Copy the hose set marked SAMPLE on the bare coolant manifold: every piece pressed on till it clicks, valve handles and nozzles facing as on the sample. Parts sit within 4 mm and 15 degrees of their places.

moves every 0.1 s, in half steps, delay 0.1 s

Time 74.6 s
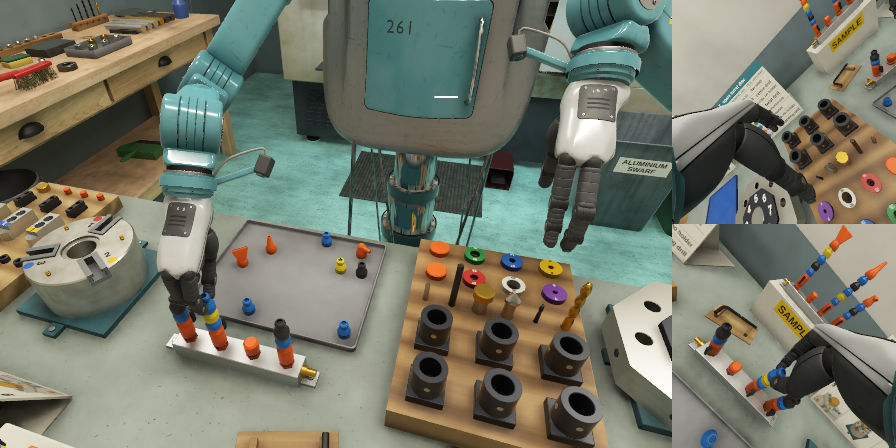C540 R454605330500600497485497401003t514533624i516558625m507544565e440569425 L561576340500600500528500596096t515512623i521394624m504394625e630563376

R498524505t500502499i500498499m500500499
R499510503t500500499i500500499m500500498
R500504500t500499500i500501500
R500496500t500498500i500502500m500501499
R500486500t500497500i499503500
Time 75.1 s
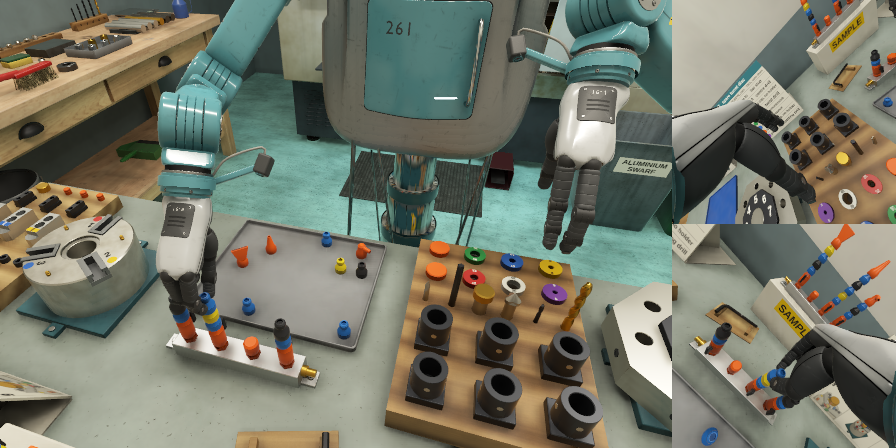C540 R454604330500600500485500401004t514532624i516559625m507544564e440569424 L560576339500600500528500596096t515512623i521394624m504394625e630563376

R500474500500498500500t500494500i499508500m500500501
R502454504500496500500t501493500i500510500m500500502e484480494
R503444512500490500500m500497505
R509470533500472500500i500504500m500497505
R515510555502452499500m499499507
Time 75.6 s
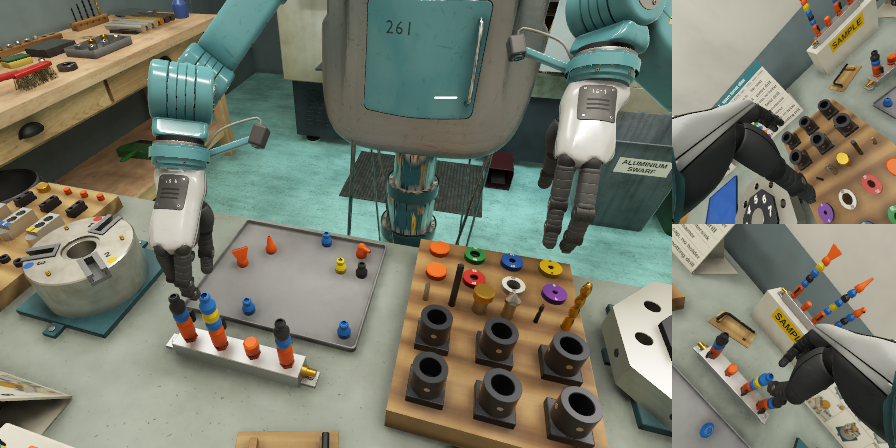C540 R455595332500600499491499400016t515525624i516569625m507543567e437566423 L560576339500600500528500596096t515512623i521394624m504394625e630563376

R516550561502448499500t500499501m499501506
R516576557499452498500
R515592550499456498500
R512592543500460500500
R508582531500468500500
